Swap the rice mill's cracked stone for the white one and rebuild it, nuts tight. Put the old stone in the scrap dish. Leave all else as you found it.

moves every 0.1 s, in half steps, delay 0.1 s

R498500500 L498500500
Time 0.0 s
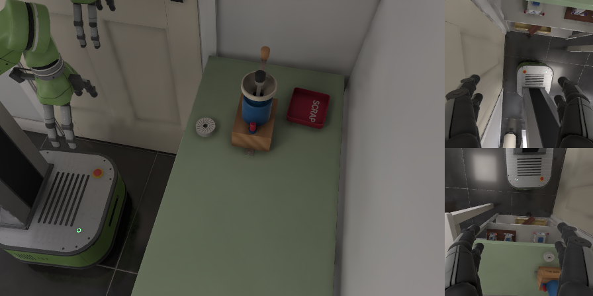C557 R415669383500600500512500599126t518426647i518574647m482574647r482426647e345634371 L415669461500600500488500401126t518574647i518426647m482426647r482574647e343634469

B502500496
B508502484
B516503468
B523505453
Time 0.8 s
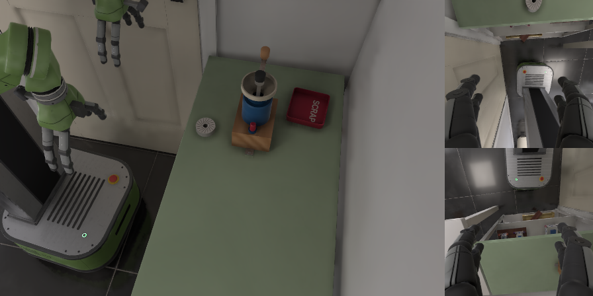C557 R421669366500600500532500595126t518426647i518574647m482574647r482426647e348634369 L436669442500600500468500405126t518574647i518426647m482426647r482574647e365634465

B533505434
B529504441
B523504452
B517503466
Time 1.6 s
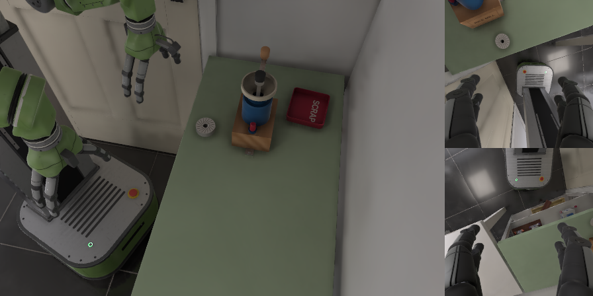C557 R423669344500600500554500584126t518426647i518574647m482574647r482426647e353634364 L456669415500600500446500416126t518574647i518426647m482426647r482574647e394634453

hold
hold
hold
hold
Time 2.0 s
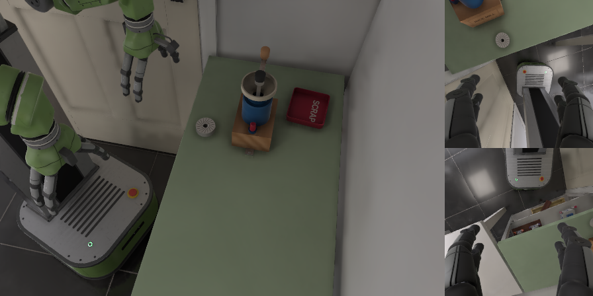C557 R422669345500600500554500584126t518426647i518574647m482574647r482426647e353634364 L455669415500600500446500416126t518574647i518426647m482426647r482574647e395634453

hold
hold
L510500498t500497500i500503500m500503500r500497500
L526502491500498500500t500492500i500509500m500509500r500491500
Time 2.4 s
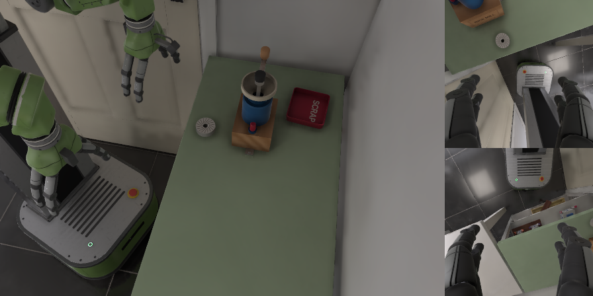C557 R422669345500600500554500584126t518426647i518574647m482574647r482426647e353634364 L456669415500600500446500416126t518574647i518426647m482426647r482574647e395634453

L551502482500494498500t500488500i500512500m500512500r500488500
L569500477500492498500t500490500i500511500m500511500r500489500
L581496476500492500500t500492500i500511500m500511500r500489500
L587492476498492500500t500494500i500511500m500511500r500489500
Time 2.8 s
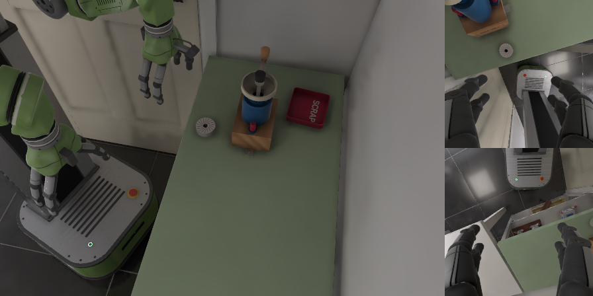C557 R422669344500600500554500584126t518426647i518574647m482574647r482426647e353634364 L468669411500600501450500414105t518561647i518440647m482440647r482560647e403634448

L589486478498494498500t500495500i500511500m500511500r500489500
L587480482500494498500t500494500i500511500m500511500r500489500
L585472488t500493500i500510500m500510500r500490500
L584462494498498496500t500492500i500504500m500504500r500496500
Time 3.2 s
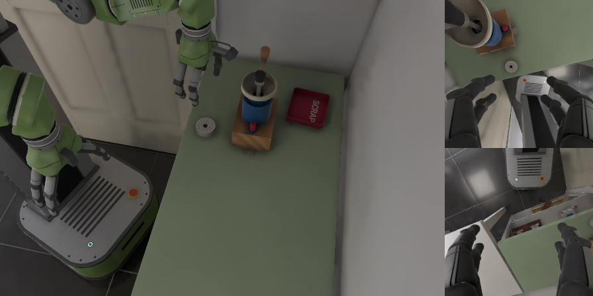C557 R423669344500600500554500584126t518426647i518574647m482574647r482426647e353634364 L487666407499600501454500411084t518553647i518453647m482453647r482547647e420631439

L580456500498498496500t500491500i500503500m500503500r500497500
L578450504t500499500i500506500m500506500r500494500
L571454513t500486499i500527495m500527495r500473495
L565462525t500499500i500500499m500500499r500500499
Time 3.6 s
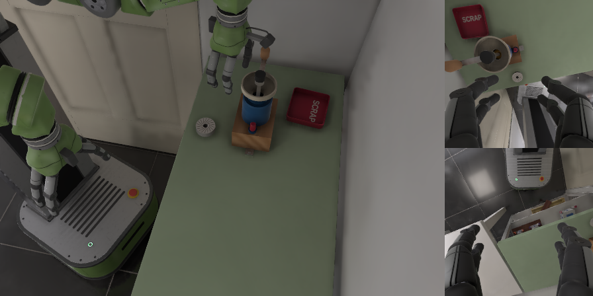C557 R422669344500600500554500584126t518426647i518574647m482574647r482426647e353634364 L504657407499600500455500411070t518546647i518460647m482460647r482540647e436623434

L554476542500498498500t500498499i500493500m500493500r500507500
L542488554t500503500
L526496549500498498500
L514498535
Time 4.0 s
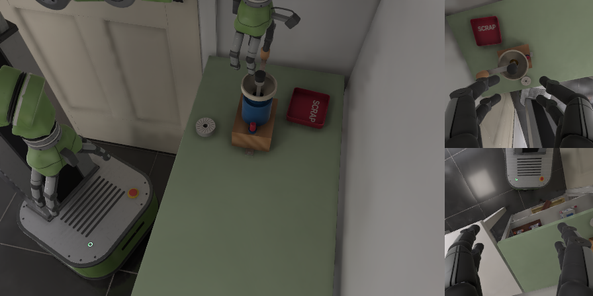C557 R423669344500600500554500584126t518426647i518574647m482574647r482426647e353634364 L515653416500600500456500410067t518542646i518459646m482459646r482541646e445617435

L505498516
hold
hold
hold
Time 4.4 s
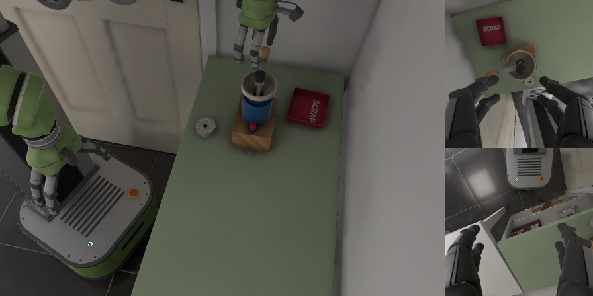C557 R422669345500600500554500584126t518426647i518574647m482574647r482426647e353634364 L517653419500600500456500410068t518542647i518458646m482458646r482542646e446617437

hold
L498498500
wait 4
L496498500
hold
hold
hold
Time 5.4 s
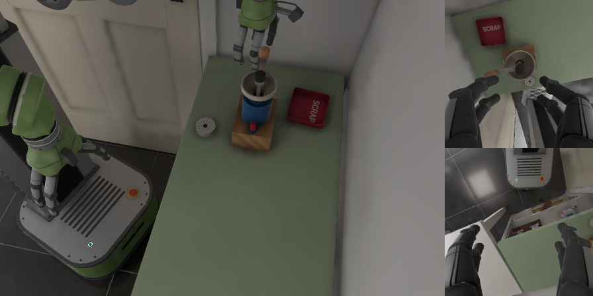C557 R422669345500600500554500584126t518426647i518574647m482574647r482426647e353634364 L517653419500600500456500410068t518542647i518458646m482458646r482542646e446617437

L496504500500494500500t500494500i500506500m500506500r500494500
L496514498500490500500t500489500i500511500m500511500r500489500
L496524494500486500500t500488500i500512500m500512500r500488500
L496528494500482500500i500507500m500507500r500493500
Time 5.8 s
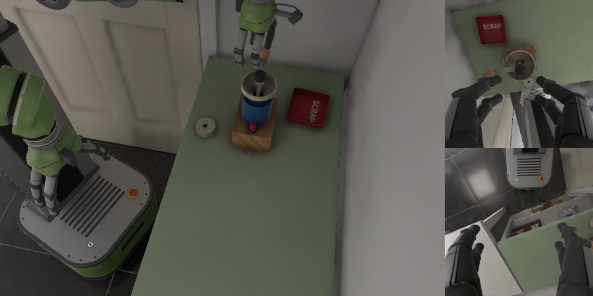C557 R422669345500600500554500584126t518426647i518574647m482574647r482426647e353634364 L517656419500600500461500408053t518534647i518465646m482465646r482535646e446618437

L496532494500482500500t500489498i500515497m500515497r500485497
L496534496500484500500t500498500i500501500m500501500r500499500
L496532498500490500500t500496499i500505499m500505499r500495499
L496526500t500483494i500523492m500523492r500477492
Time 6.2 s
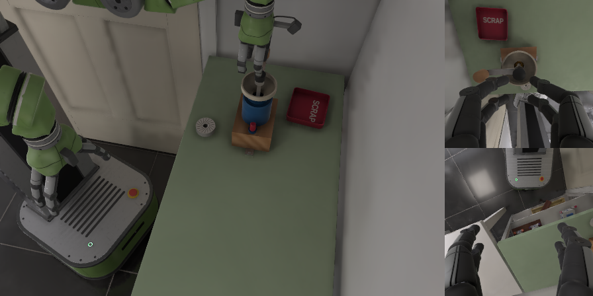C557 R423669345500600500554500584126t518426647i518574647m482574647r482426647e353634364 L516663417500600500472500404035t518526646i518475645m482475645r482525645e446624436

L496516500t500500501i500500501m500500501r500500501
Lt500506502
L498498500
Le486454505
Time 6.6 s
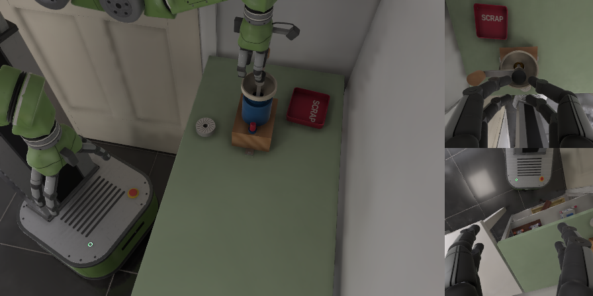C557 R422669345500600500554500584126t518426647i518574647m482574647r482426647e353634364 L516666417500600500473500404031t518524646i518478646m482478646r482522646e446628436

Le486454505
Li500499500m500499500
Lr500501500
hold
Le486456505
Le486456505
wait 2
L498506500
L498514500
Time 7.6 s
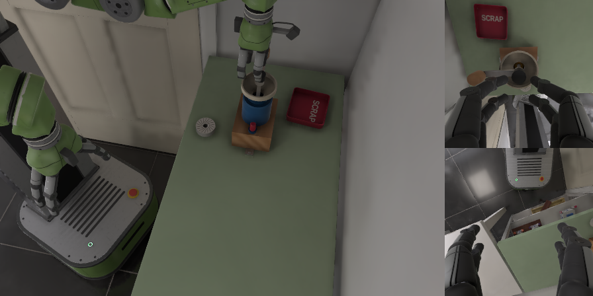C557 R422669345500600500554500584126t518426647i518574647m482574647r482426647e353634364 L516666417500600500473500404036t518526647i518474646m482474646r482526646e446627436

L498516500498500498500e498510502
L500514500t500497500i500502500m500502500r500498500e498506502
L498508500500498500500t500492500i500508500m500508500r500492500e500502500
L498502500500496500500t500488500i500512500m500512500r500488500e500496500
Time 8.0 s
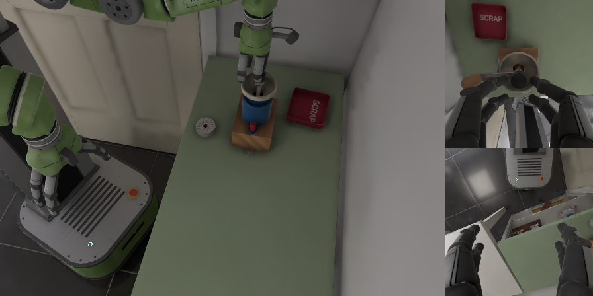C557 R422669345500600500554500584126t518426647i518574647m482574647r482426647e353634364 L516670417500600499473500404033t518524647i518475646m482475646r482525646e445629437

Lt500488500i500512500m500512500r500488500e500494500
L498498500500498498500t500494498i500510497m500508497r500492497
L496500502500498500500t500479488i500531483m500526485r500474485
Lt500466478i500548466m500539470r500461470
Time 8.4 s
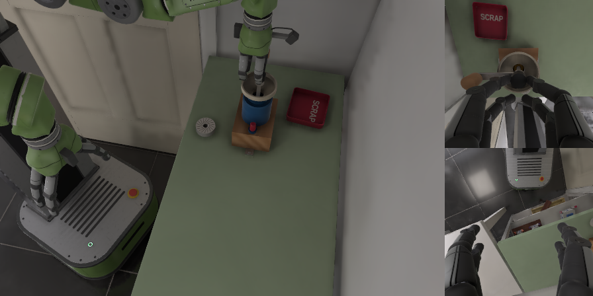C557 R422669344500600500554500584126t518426647i518574647m482574647r482426647e353634364 L516670417501600500475500403023t518519647i518480648m482489645r482511645e445629437

Lt500463476i500550462m500536471r500464471
L498496500t500461476i500551462m500535473r500464473
L498496500500496498500r500465474
L496494496500476498500
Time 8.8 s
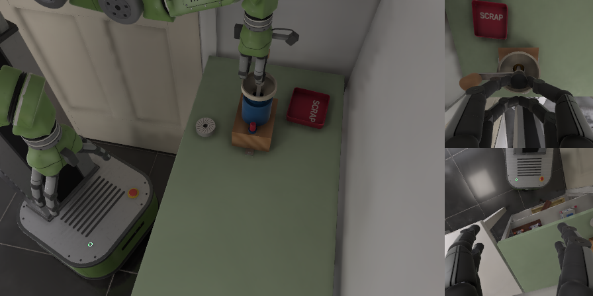C557 R423669344500600500554500584126t518426647i518574647m482574647r482426647e353634364 L516670417500600500476500403020t518517646i518482646m482495640r482505640e445629437

L496494494500450500500r500465473
L499496488500420500500
L501494484500398498500
L503494484500388498500
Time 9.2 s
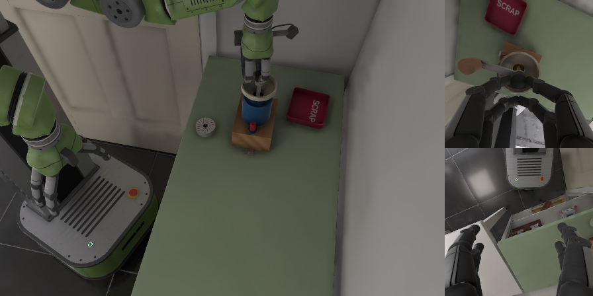C557 R423669344500600500554500584126t518426647i518574647m482574647r482426647e353634364 L516670415500600500520500402020t518517646i518482646m482495641r482504641e445631436

L507494486500386500500
L511496488500386500500
L512496491500386500500
L512494495500386498500
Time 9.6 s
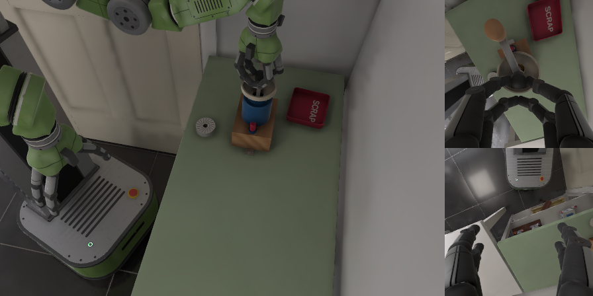C557 R423669344500600500554500584126t518426647i518574647m482574647r482426647e353634364 L519670412500600500587500451020t518517646i518482646m482495641r482504641e449634434

L514494499500386498500
L514494501500386500500
L514494505500386500500
L512496509500386500500
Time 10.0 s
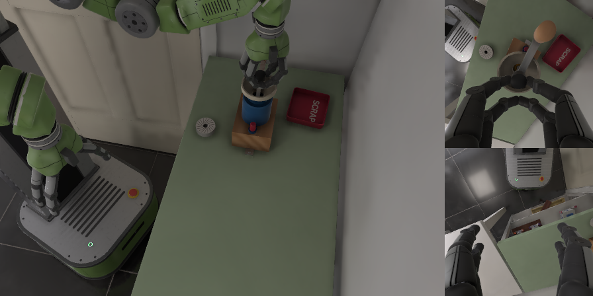C557 R423669345500600500554500584126t518426647i518574647m482574647r482426647e353634364 L522670412500600500595500533020t518517646i518482646m482495641r482504641e453635433

L510494510502386500500
L507494512502384500500
L503494514500384500500
L501494516500386500500
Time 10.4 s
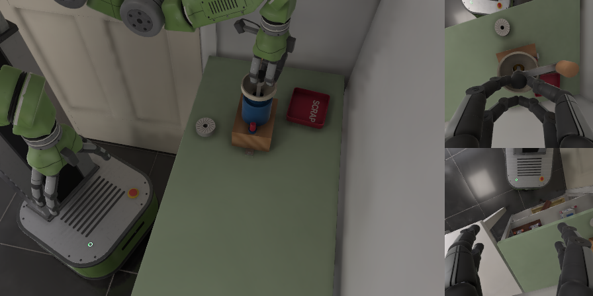C557 R423669345500600500554500584126t518426647i518574647m482574647r482426647e353634364 L525670414499600501537500593020t518517646i518482646m482495641r482504641e456635433

L497494516500386500500
L493494516500386500500
L491494516500386500500
L487494513500384500500
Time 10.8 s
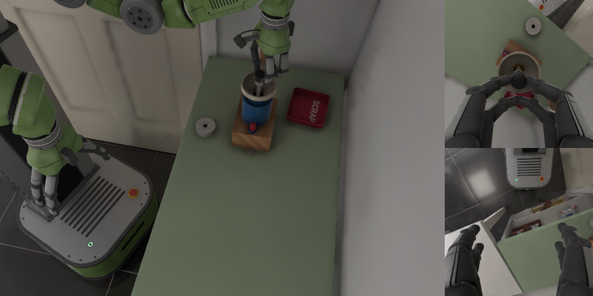C557 R423669345500600500554500584126t518426647i518574647m482574647r482426647e353634364 L525670418499600500455500589020t518517646i518482646m482495641r482504641e455635435

L483494511500386500500
L482494507500386500500
L482494503500386500500
L480494501500384500500
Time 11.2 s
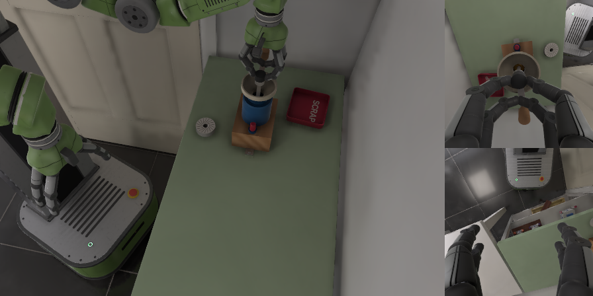C557 R423669345500600500554500584126t518426647i518574647m482574647r482426647e353634364 L522670420500600500403500525020t518517646i518482646m482495641r482504641e452635437

L480496497500388500500
L484496495500408500500
L490494496498434500500t500470484i500542474m500528481r500472481
L494494498498466500500t500489496i500517494m500511495r500489495
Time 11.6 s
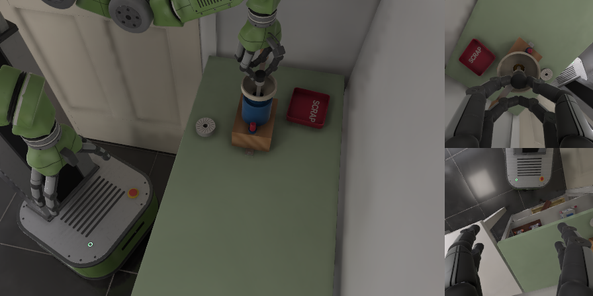C557 R422669345500600500554500584126t518426647i518574647m482574647r482426647e353634364 L519670420500600500411500454020t518517646i518482646m482495641r482504641e449635437

L498496500500494500500t500501500i500500501m500500501r500500501
L502496502500524500500t500501500i500499500m500499500r500501500
L506498504500552500500t500501499i500498499m500499499r500501499
L510498504500584500500t500501499i500498499m500499499r500501499
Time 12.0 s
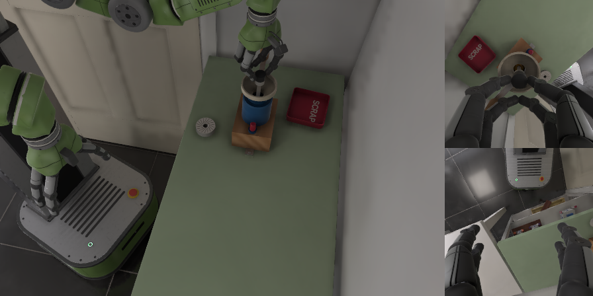C557 R422669345500600500554500584126t518426647i518574647m482574647r482426647e353634364 L519670420500600500410500457025t518521647i518480647m482493642r482507642e449635437

L514498503500608500500t500503500i500496500m500494501r500506501
L514498499500616500500t500504500m500489503r500511503
L514498495500618500500i500498500m500488504r500513504
L512498491500620500500t500501500m500490503r500510503
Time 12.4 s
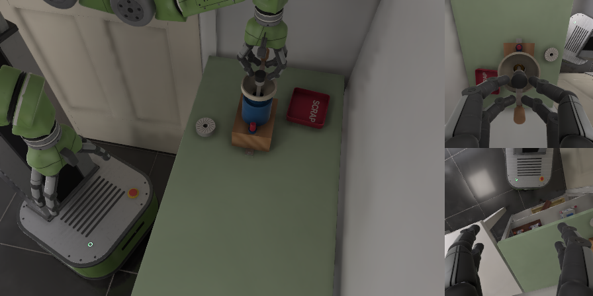C557 R423669345500600500554500584126t518426647i518574647m482574647r482426647e353634364 L522670420499600500406499533032t518524646i518476647m482486643r482514643e451631437

L511498488500620500500m500494502r500507502
L509498486500618500500m500496501
L505498484498618500500
L499498482498620500500
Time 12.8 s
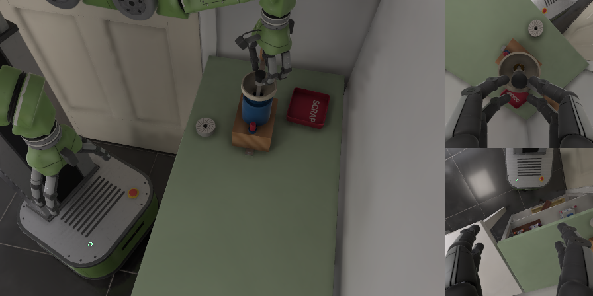C557 R423669345500600500554500584126t518426647i518574647m482574647r482426647e353634364 L525670417499600500467499594032t518524646i518476646m482478646r482523646e453626436

L497498482500620498500
L493498482500620498500
L489498483500620500500
L485498487500620500500
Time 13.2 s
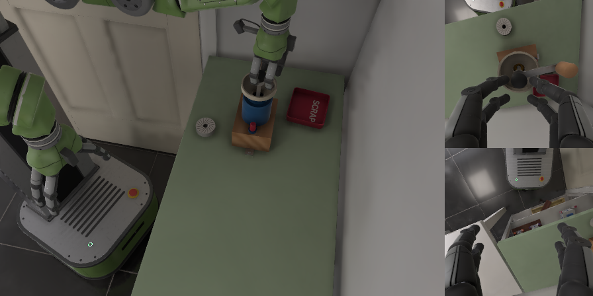C557 R423669345500600500554500584126t518426647i518574647m482574647r482426647e353634364 L525670414500600500553500585032t518524646i518476646m482477646r482523646e452622434

L482498489500618500500
L480498493500618500500
L478498497500618500500
L480498501500620500500e482498503
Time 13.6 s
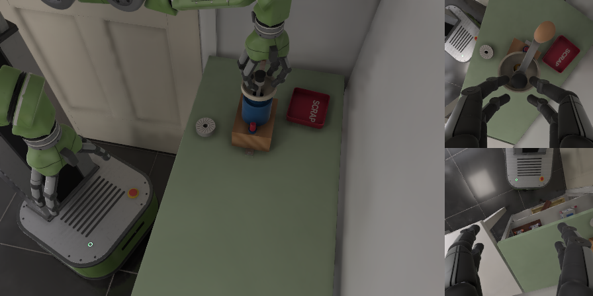C557 R422669345500600500554500584126t518426647i518574647m482574647r482426647e353634364 L521670412500600501599500512032t518524646i518476646m482477646r482523646e449618434

L480498505500620500500e484508505
L482498509500618500500e486510507
L483498513500618500500e488508507
L487500515500620500500e492506508
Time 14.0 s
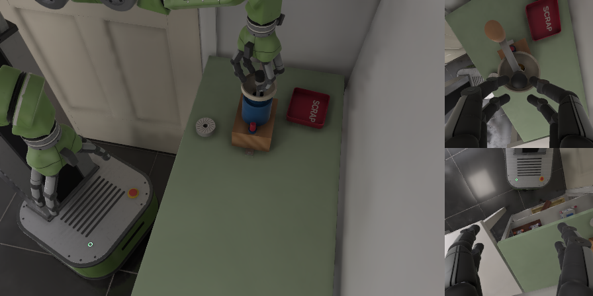C557 R422669345500600500554500584126t518426647i518574647m482574647r482426647e353634364 L518670413501600500572500431032t518524646i518476646m482477646r482523646e445619435

L491500518500620500500e494504508
L495498518500620500500e498502508
L497498518500616500500e500502506
L499498514500596500500e502502504
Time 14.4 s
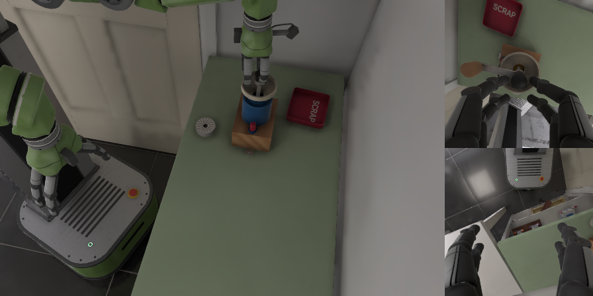C557 R422669345500600500554500584126t518426647i518574647m482574647r482426647e353634364 L516670416501600500491500400032t518524646i518476646m482477646r482523646e443620437

L502498510500568500500t500498500i500502500m500502500r500498500
L500498506500538500500t500493500i500508500m500507500r500493500
L498500502500514500500t500489500i500512500m500511500r500489500
Lt500489500i500511500m500510500r500490500
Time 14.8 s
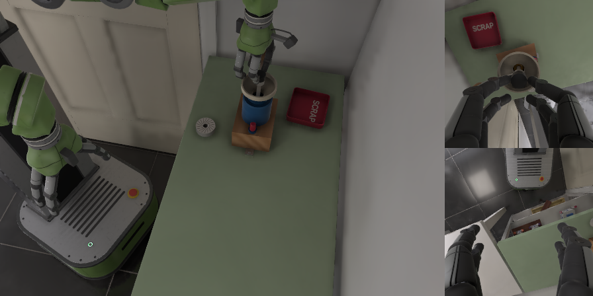C557 R423669345500600500554500584126t518426647i518574647m482574647r482426647e353634364 L517670418500600499450500413025t518520646i518479647m482481646r482519646e443620438

L498498500t500488495i500520492m500517493r500483493
Lt500474485i500540475m500532479r500468479
Lt500464476i500552459m500540466r500460466
L498498500500500500500i500550461m500534472r500466472
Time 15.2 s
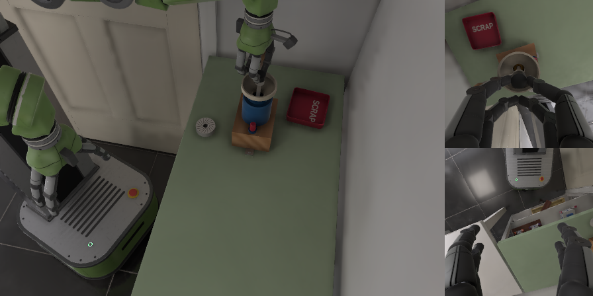C557 R422669345500600500554500584126t518426647i518574647m482574647r482426647e353634364 L517670418500600499450500413020t518518646i518482647m482495641r482505641e443620438

L496496500500496500500t500461476i500552460m500536472r500463472
L496496498500476500500r500464472
L494496494500448500500
L495496488500418498500
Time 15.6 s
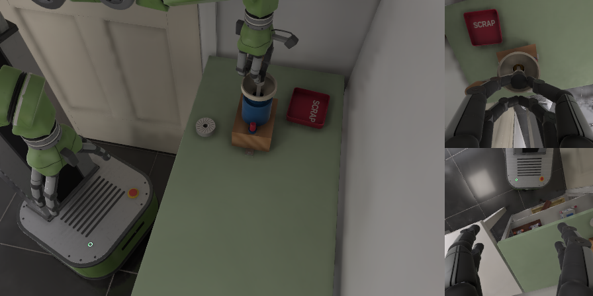C557 R423669344500600500554500584126t518426647i518574647m482574647r482426647e353634364 L517670418500600499461499408019t518517646i518482646m482495641r482504641e443620438

L497496484500394498500
L499494482500382500500
L503496482500380500500
L507496484500380500500
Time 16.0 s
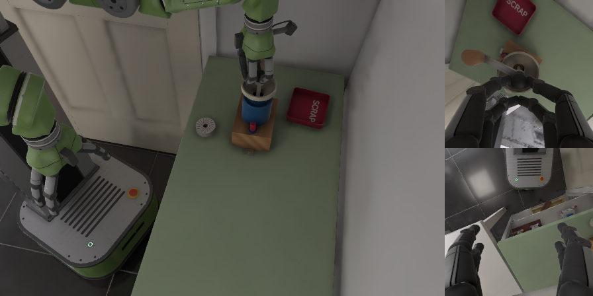C557 R423669345500600500554500584126t518426647i518574647m482574647r482426647e353634364 L517670414500600500538500407019t518517646i518482646m482495641r482504641e444624436

L509494486500380500500
L512496491500378500500
L514496493500378498500
L514496499502380498500e520506493
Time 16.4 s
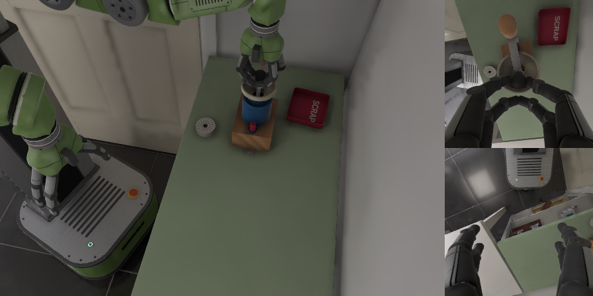C557 R423669345500600500554500584126t518426647i518574647m482574647r482426647e353634364 L520670412500600500596500472019t518517646i518482646m482495641r482504641e448628434

L514494501500380500500e518496495
L514494505500380500500e520496499
L514494509500380500500e518496501
L509494512500380500500e514498503
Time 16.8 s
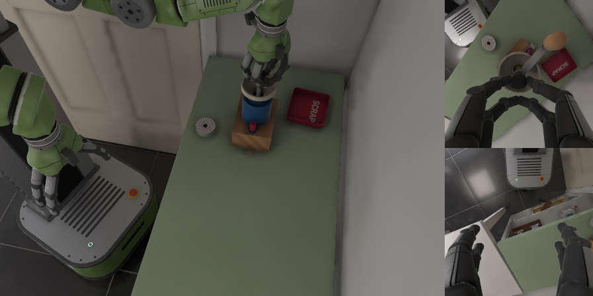C557 R423669345500600500554500584126t518426647i518574647m482574647r482426647e353634364 L524670412500600500582500557019t518517646i518482646m482495641r482504641e452629433

L507496514500380500500e508498504
L503496516502378500500e508500504
L499494518502380500500e502498506
L495494518500380500500e496496508
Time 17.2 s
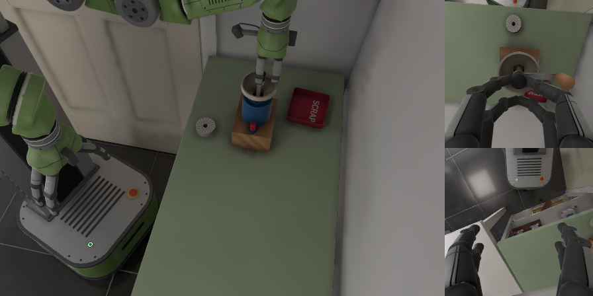C557 R423669345500600500554500584126t518426647i518574647m482574647r482426647e353635364 L525670416499600500506500600019t518517646i518482646m482495641r482504641e454629434

L493496516500380500500e494496510
L489496516500380500500e494500508
L485494513500380500500e492500508
L484496509500380500500e488500505
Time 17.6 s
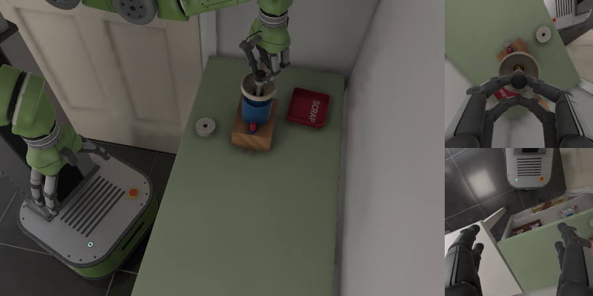C557 R422669345500600500554500584126t518426647i518574647m482574647r482426647e353634364 L524670419499600500426500568019t518517646i518482646m482495641r482504641e452629436

L482496505500380500500
L480494503500378500500
L480494499500384500500
L484496497500404500500
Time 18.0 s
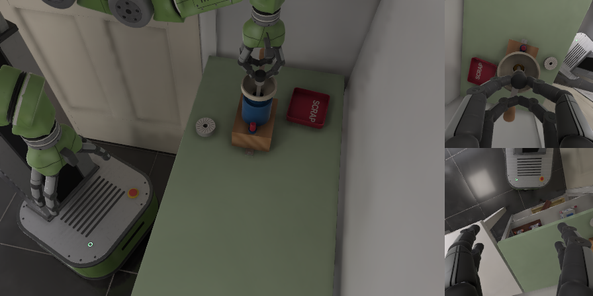C557 R423669345500600500554500584126t518426647i518574647m482574647r482426647e353634364 L520670420500600500401500485019t518517646i518482646m482495641r482504641e450632437

L488496497500432500500t501470484i499543473m500529480r500471480
L492496498500464500500t500489496i500517494m500511495r500489495
L498496500500494500500t500501500i500500501m500500501r500500501
L502496502500524500500i500499500m500499500r500501500
